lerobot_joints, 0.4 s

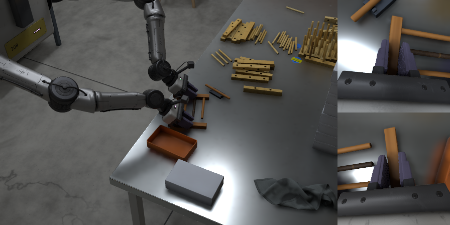R joints 65 -11 -86 36 -150 33 49, 720 133 26, 71 31 -63, 40 -92 0, 19. L joints 83 36 -121 88 25 -60 -67, 654 287 26, 70 30 -64, 40 -92 1, 19. Torso joints 282. Base. Camera 1320 -938 1276, -39 60 -70, 86 51 -3
{"right_j1.pos": 64.8, "right_j2.pos": -10.6, "right_j3.pos": -85.5, "right_j4.pos": 36.2, "right_j5.pos": -149.5, "right_j6.pos": 33.2, "right_j7.pos": 49.1, "right_grip.pos": 21, "left_j1.pos": 83.0, "left_j2.pos": 36.0, "left_j3.pos": -120.8, "left_j4.pos": 87.6, "left_j5.pos": 25.0, "left_j6.pos": -60.3, "left_j7.pos": -67.1, "left_grip.pos": 21, "t1.pos": 281.9, "forward.pos": 0.0, "left.pos": 0.0, "turn_left.pos": 0.0}

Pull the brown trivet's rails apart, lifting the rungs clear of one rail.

{"right_j1.pos": 64.8, "right_j2.pos": -10.6, "right_j3.pos": -85.5, "right_j4.pos": 36.2, "right_j5.pos": -149.6, "right_j6.pos": 33.3, "right_j7.pos": 49.2, "right_grip.pos": 32, "left_j1.pos": 83.0, "left_j2.pos": 36.0, "left_j3.pos": -120.8, "left_j4.pos": 87.6, "left_j5.pos": 25.0, "left_j6.pos": -60.2, "left_j7.pos": -67.1, "left_grip.pos": 0, "t1.pos": 281.9, "forward.pos": 0.0, "left.pos": 0.2, "turn_left.pos": 0.0}
